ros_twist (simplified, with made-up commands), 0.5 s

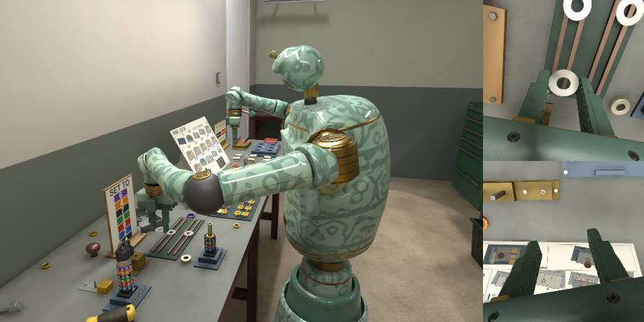R 327 -529 198, 0 0 -100, 3 100 0, 50. L 556 81 71, 0 -1 -100, -97 25 0, 30. Base. Camera 319 942 558, -2 -95 -30, -100 2 0

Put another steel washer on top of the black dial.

right_twist: {linear: {x: 0.000, y: 0.000, z: 0.000}, angular: {x: 0.00, y: 0.00, z: 0.00}}
right_gripper: {position: 0.050}
left_twist: {linear: {x: -0.143, y: 0.051, z: 0.122}, angular: {x: 0.00, y: 0.00, z: 0.00}}
left_gripper: {position: 0.026}
cmd_vel: {linear: {x: 0.000, y: 0.000}, angular: {z: 0.000}}
